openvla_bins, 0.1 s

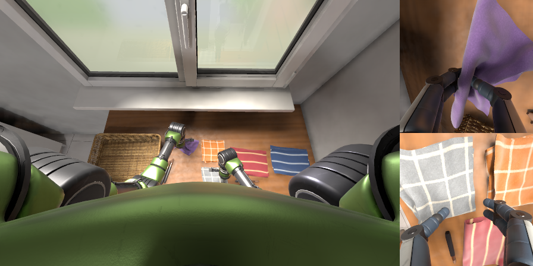R 135 237 933, 0 23 97, 0 -97 23, 62, tips 0 -40 146, 12 39 147, -12 39 147. L -121 47 1023, 0 -3 100, 0 100 3, 0, tips 0 6 143, 12 -4 146, -12 -5 146. Base. Head 0 69. Camera 1016, 0 -36 -93

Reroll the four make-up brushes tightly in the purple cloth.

128 128 128 128 128 128 125 128 128 128 128 128 128 128 128 128 128 126 131 128 128 128 0 128 128 128 128 128 128 128 128 128 128 128 128 128 128
